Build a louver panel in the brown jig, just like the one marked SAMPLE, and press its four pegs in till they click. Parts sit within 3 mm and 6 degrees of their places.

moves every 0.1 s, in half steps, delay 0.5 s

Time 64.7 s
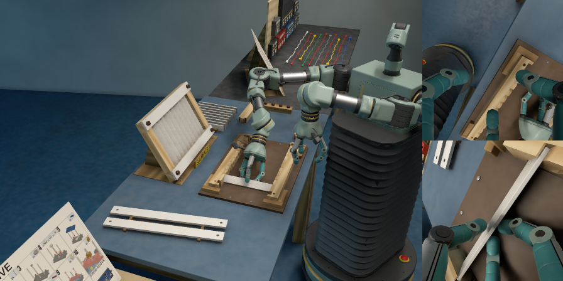C530 R537759623473568431525574563017t500482647i514509646m486509647e555698731 L582715595500600500421500439068t500542647i537479646m464479646e652668588

R497464556508528497500
R491478568509538495500
R489484578511544494500e504478526
R489490585511548494500e505476524
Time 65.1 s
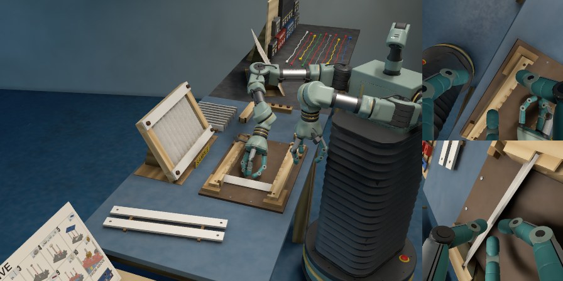C530 R538752627472567431525574562017t500483647i514509646m486509647e555694735 L582715595500600500421500439068t500542647i537479646m464479646e652668588

R489490585511550494500
R486490586510550491500
R486488586510550491500
R486490586509550491500
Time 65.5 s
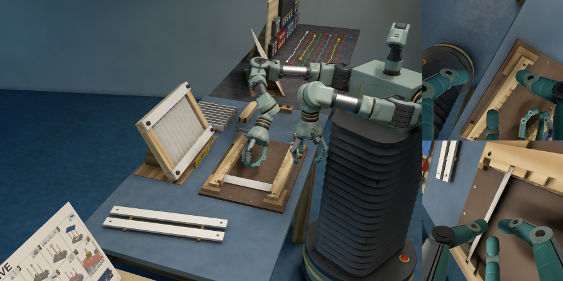C530 R537747636464570439536571561017t500483647i514509646m486509647e556689740 L582715595500600500421500439068t500542647i537479646m464479646e652668588

R486490586509550491500
R486490586507550490500
R486490586508550488500
R486490586508550488500e506484520
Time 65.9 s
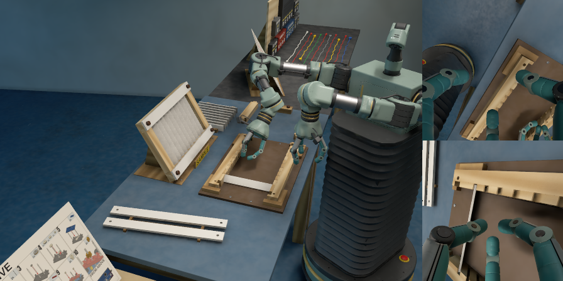C530 R534745652452576456556565551017t500483647i514509646m486509647e557685746 L582715595500600500421500439068t500542647i537479646m464479646e652668588

R484490585506550487500e507484523
R484490585506550487500e507486523
R483490587503550488500e509488528
R483490587503550488500e509496530
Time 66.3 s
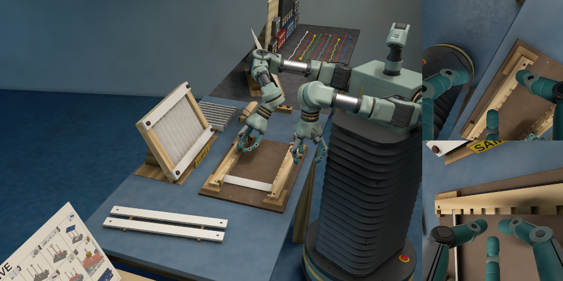C530 R532745664447580471570561538017t500483647i514509646m486509647e558683750 L582715595500600500421500439068t500542647i537479646m464479646e652668588

R483492587503550488500e509494528
R484492585501550487500e509498528
R483492587501550487500
R483494587499550487500
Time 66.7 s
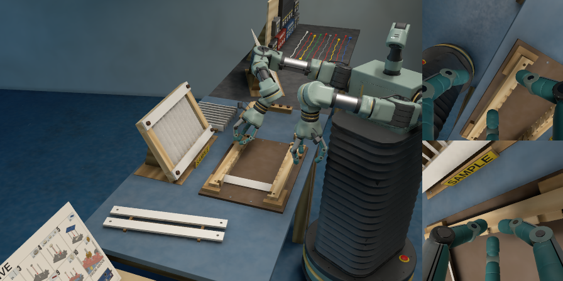C530 R529744680447584490583554516017t500483647i514509646m486509647e560680756 L582715595500600500421500439068t500542647i537479646m464479646e652668588

R483494587499550487500
R483496587497550488500
R485496588497550488500
R483496587497550488500
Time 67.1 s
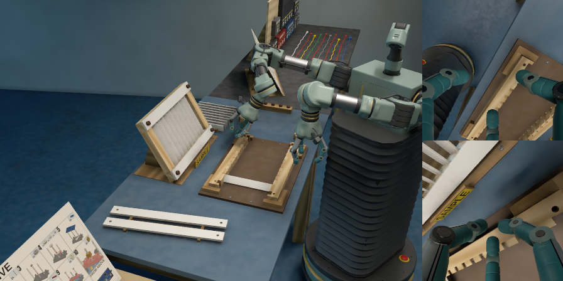C530 R527743695453588504588548493017t500483647i514509646m486509647e562680762 L582715595500600500421500439068t500542647i537479646m464479646e652668588

R482498589496550489500
R482500589494548489500
R482500589494548489500
R482500589493550490500
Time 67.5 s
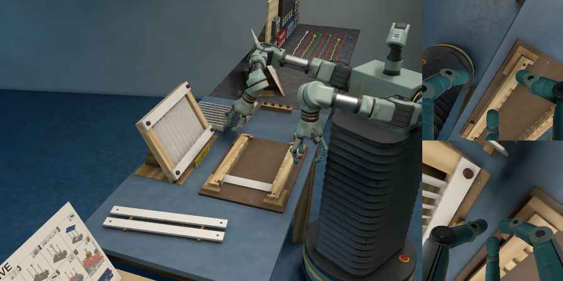C530 R524743709462591514586541468017t500483647i514509646m486509647e564681769 L582715595500600500421500439068t500542647i537479646m464479646e652668588

R482500589493550490500
R482502589491550491500
R482502589491550491500
R484502589490550493500
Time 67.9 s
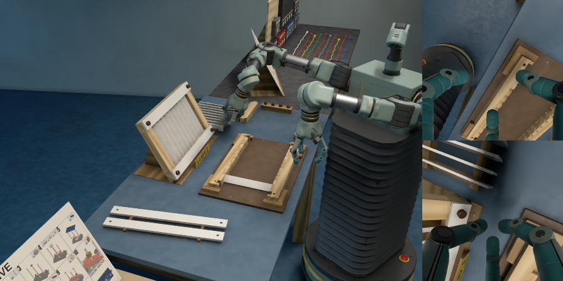C530 R522743721471594520578535448017t500483647i514509646m486509647e566683774 L582715595500600500421500439068t500542647i537479646m464479646e652668588

R484502589490550493500
R484504589490548493500
R484504589489550495500
R484504589489550495500
